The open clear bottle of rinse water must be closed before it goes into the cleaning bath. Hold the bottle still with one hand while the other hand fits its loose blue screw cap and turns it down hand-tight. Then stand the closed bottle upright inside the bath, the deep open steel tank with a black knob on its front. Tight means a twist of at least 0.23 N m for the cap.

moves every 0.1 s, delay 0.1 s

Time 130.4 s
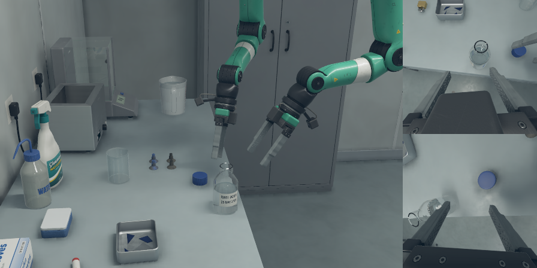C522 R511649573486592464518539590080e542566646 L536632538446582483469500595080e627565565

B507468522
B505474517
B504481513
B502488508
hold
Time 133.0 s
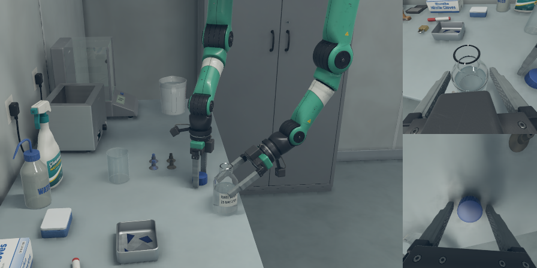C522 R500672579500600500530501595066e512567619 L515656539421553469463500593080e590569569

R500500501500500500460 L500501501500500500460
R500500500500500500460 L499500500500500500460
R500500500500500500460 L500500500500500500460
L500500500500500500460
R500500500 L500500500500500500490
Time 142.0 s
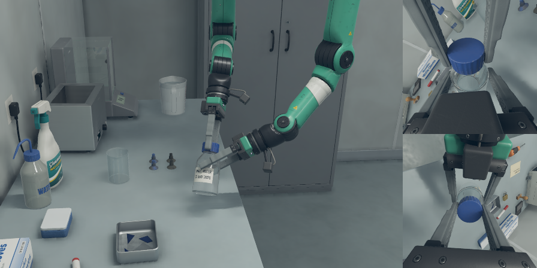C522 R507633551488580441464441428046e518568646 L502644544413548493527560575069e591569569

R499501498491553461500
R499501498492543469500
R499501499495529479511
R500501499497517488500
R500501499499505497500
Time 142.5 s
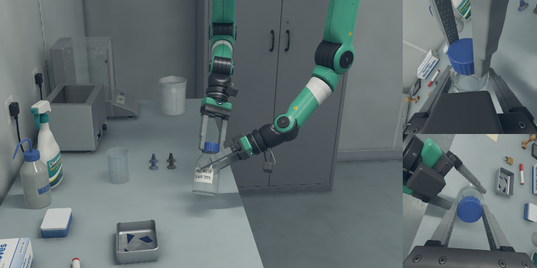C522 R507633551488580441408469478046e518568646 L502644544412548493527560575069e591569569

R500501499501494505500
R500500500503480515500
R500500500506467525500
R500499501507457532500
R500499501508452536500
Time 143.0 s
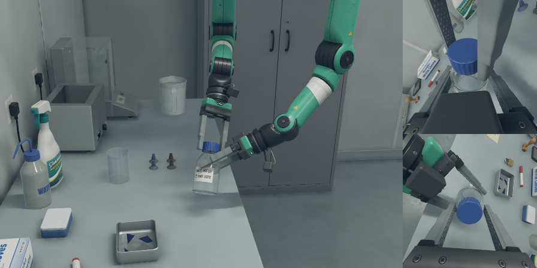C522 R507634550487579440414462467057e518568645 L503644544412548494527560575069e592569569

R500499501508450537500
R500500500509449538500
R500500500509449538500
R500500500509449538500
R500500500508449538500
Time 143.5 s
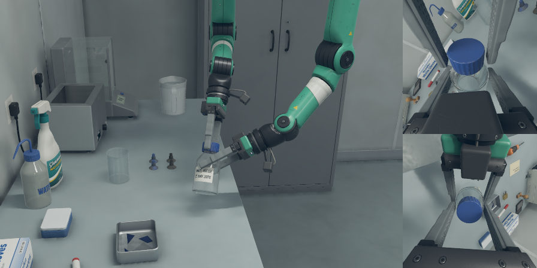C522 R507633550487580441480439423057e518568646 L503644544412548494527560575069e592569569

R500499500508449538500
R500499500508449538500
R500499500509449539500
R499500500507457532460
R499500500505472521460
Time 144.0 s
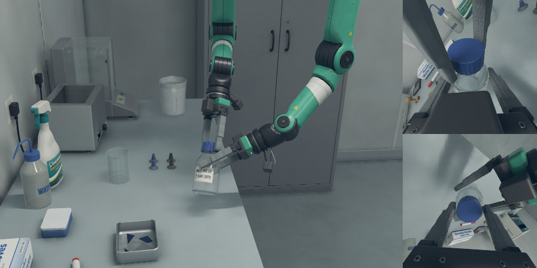C522 R507633551487579440562460433057e518568646 L503644544412548494527560575069e592569569

R499500500502487510460
R500500500501495504500
R500500499499507495490
R500500499496525482490
R500500499493541470490
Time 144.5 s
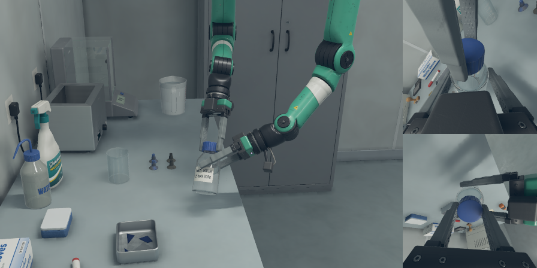C522 R507633551487579441582475448046e518568646 L503644544412548494527560575069e592569569

R500500499491550462500
R500500499490554460500
R500500499490555459500
R500500499491552461500
R500500499492546465500
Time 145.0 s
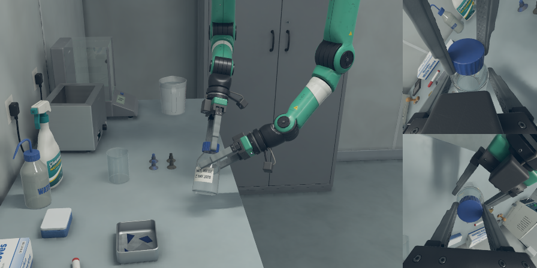C522 R507633551487579441517443420046e517568646 L503644544412548494527560575069e592569569

R500500499493539470500
R500500499494531476500
R501499499495525481500
R501499499496520485500
R501499499497517487500
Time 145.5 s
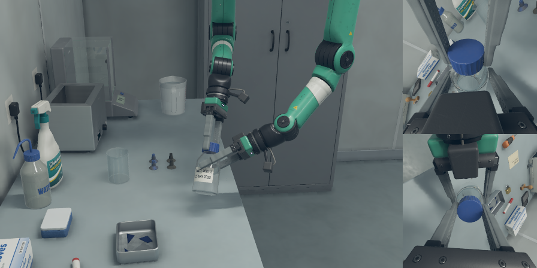C522 R507634551487579441453442433046e518568646 L503644544413548494528560575069e592569569

R500499499497515488500
R500499499497513489500
R500499499498510492500
R501499499498508494500 L500498499
R500500500500498502500 L500499500500500500500
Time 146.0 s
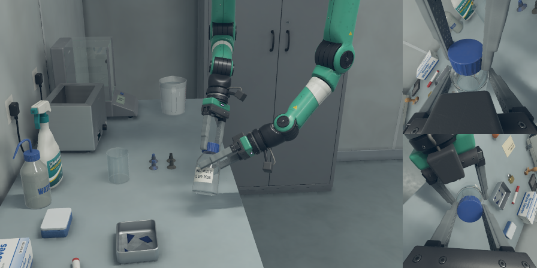C522 R507634551487580441433449446046e518568646 L503644544413548494528560575069e591569569

hold
L500499500
hold
hold
R499501500501498501516
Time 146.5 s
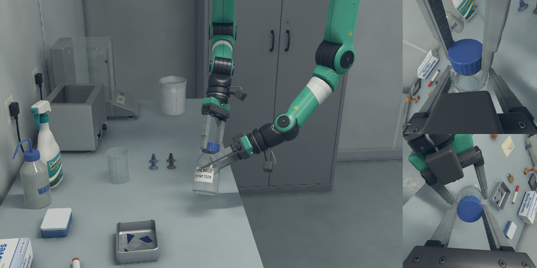C522 R507633551487579441433449446046e518568646 L503644544412548493527560575069e592569569

hold
hold
R500500500500499501500
hold
hold
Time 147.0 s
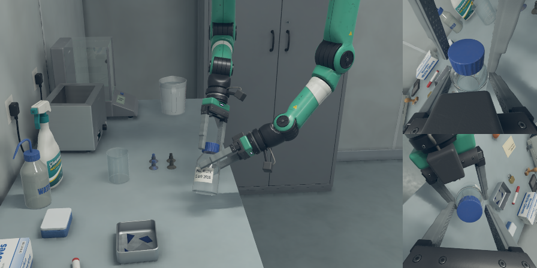C522 R507634551487580441434449445062e518568646 L503644544413549495529560575069e592569569

R497500502500502497500 L498499502501500500500
R491499506499505489500 L492499508505500499500
R483497512497511479500 L483498516510499498500
R474494517493518470500 L474498525516499497500
R467491520490525465500 L468497532520499497500
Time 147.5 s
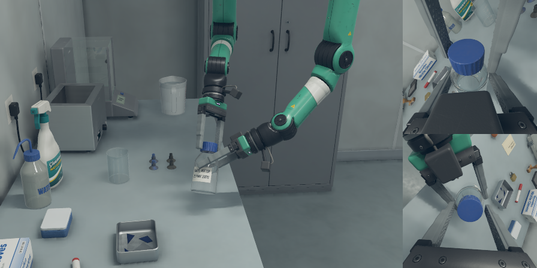C522 R505634552492580441427455448062e519568647 L501644546413550497529556578069e591569568

R463490522487531466500 L465496537522499496500
R460488522485536470500 L464495539524499495500
R458489523485540476500 L464495540524499495500
R457490524485543482500 L464494539524499495500
R458491524487544490500 L465493538523499495500
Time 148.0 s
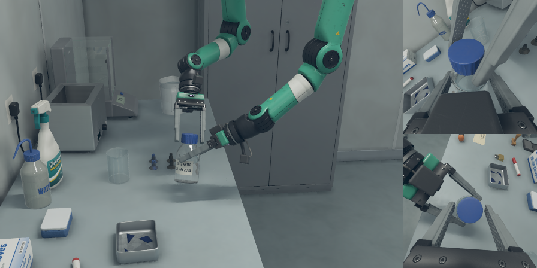C522 R490630561499571430401489489062e529567647 L487643560416554511530528591069e581568566

R462492522489540496500 L469493534521499495500
R471493517492531500500 L476495526516500496500
R481495511495521502460 L484496516510500498500
R490497506497511502460 L492498508505500499500
R495498502499505501460
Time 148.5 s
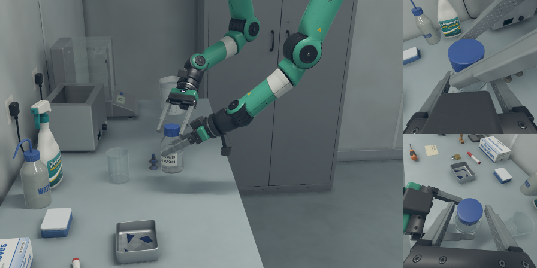C522 R477627568469562428408499539058e536564652 L475641572419554524530502595069e567564565

R498499501500502501490
R498499500500501500490
R499500500499501500490
hold
hold
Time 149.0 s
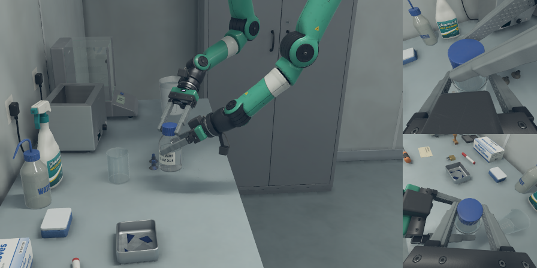C522 R476627569466561429409499542046e536564653 L475641573420554526531500595069e566563565

hold
hold
hold
hold
L499500500501499500511
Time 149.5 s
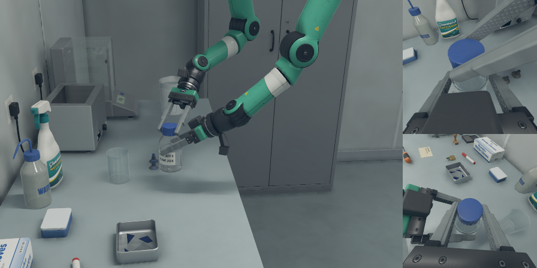C522 R476627569466561428409499542046e536564653 L475641573420554526531500595069e566563565

hold
hold
R500499500500500501500
R497497501500501501500
R489495503500504501500
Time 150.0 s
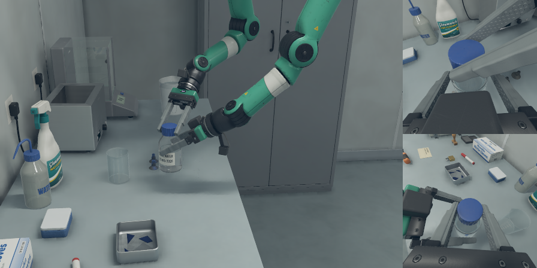C522 R476627569465561428410499543046e536564653 L474641573420554525530500595080e565563565

R477490508500508500500
R461482514499513501500
R449475521498517501500
R442470527497519503500
R440468530496519503500
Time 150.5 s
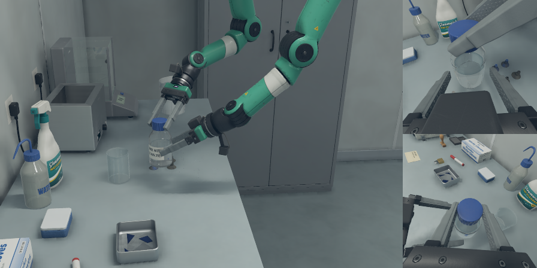C522 R466623573457560432415499553046e537564650 L474641573419554525530500595080e565563565

R440467533496519504500
R441467534497519503500
R442468536497519503500
R444469539497520503500 L499500499500499500500
R444469542498520503500
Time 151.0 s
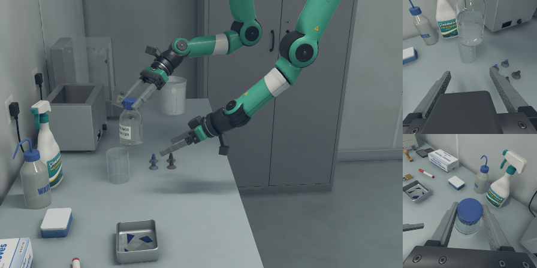C522 R443610585440556443431499572046e536566641 L474641573419554525530500595080e565563565

R446469544498520503500
R447471547499520502500
R450474550499521501500 L499499500
R452477553500521500500 L499499500500499500500
R454479556500521500500
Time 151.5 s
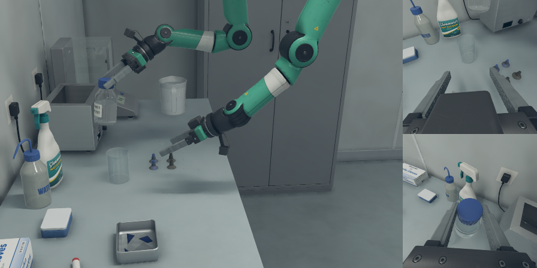C522 R421599602425553460453500588046e528568636 L474641573419554525529500596080e565563565

R457482559500520501500
R459486562500520501500
R462489564500519501500
R463492565500519500500 L499500499
R464494566500518500500
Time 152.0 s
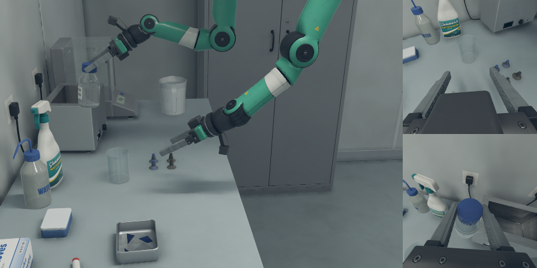C522 R404593624417553481478500597046e515569634 L474641573419554524528500596080e566563565

R465497565500517500500
R465498565500516501500
R468500561500514501500
R473500551500511501500
R480500537500508500500
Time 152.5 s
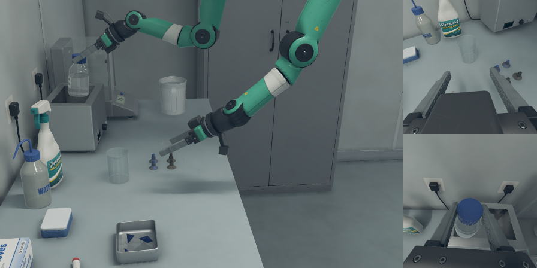C522 R390592650415553500500500600046e501567637 L474641573419554524528500596080e566563565

R488499522
hold
hold
hold
hold
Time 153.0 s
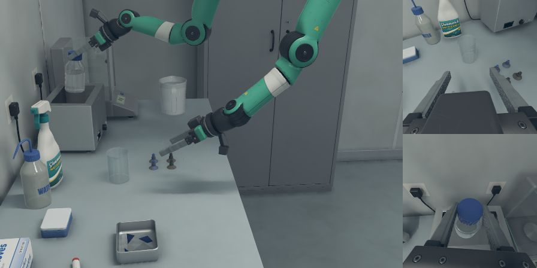C522 R385593659415553505507500600046e496565640 L474641573419554524528500596080e566563565

R497509500
R494520500500500499500
R491535501500500496500
R489544501500500494500
R489551501500500493500
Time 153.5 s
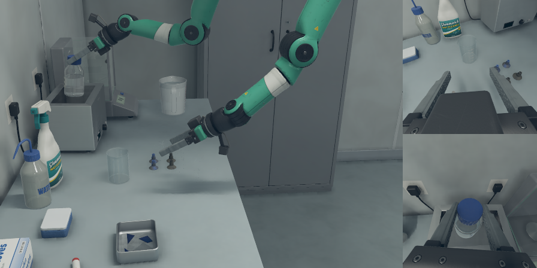C522 R383598659416554506507500600046e494565640 L474641573419554524528500596080e566563565

R492554501500500493500
R495553500
R498548500
R500539500
R501530500
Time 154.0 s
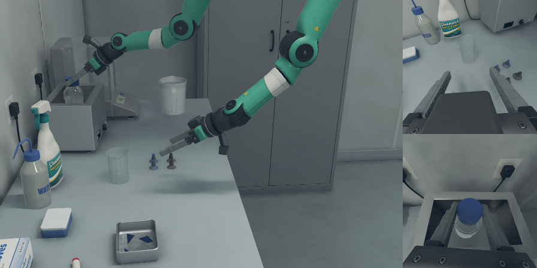C522 R380619660420560506507500600046e485561642 L474641573419554524528500596080e566563565

R501520501
R500513501
R500507501
R500503501
hold
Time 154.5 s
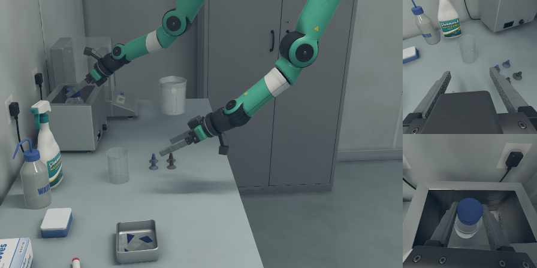C522 R380627660420560506507500600046e480558644 L474641573419554524528500596080e566563565

hold
hold
R500499500
hold
hold
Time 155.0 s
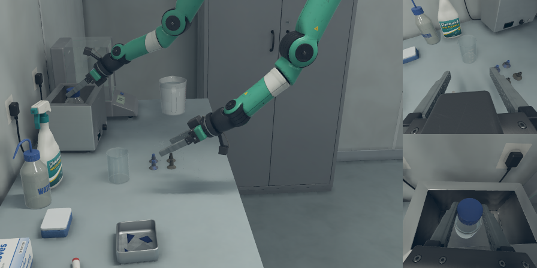C522 R380627660420560506507500600046e480558644 L474641573419554524528500596080e565563565

R500499500
R500500500500500500520
hold
hold
hold
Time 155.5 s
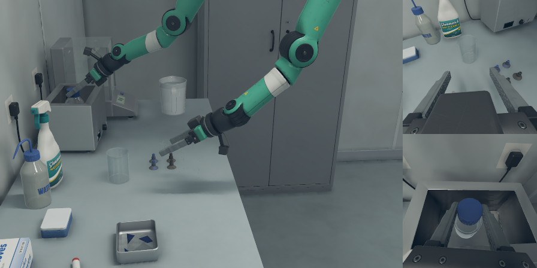C522 R380627660420560506507499600051e480558644 L474641573419554524528500596080e565563565

hold
hold
R501499500
R504496499
R510490498500500501500
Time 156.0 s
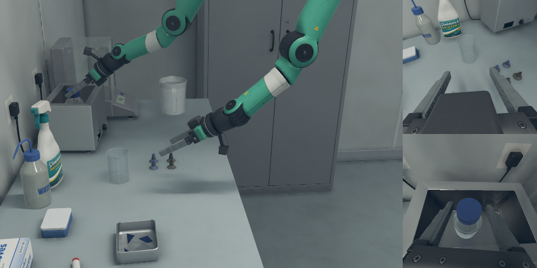C522 R380627660420560506507500600066e480558644 L474641573419554524528500596080e565563565

R518481498500500503500
R525472498500500504500
R530464497500500504500
R531461497500500505500
R529464497
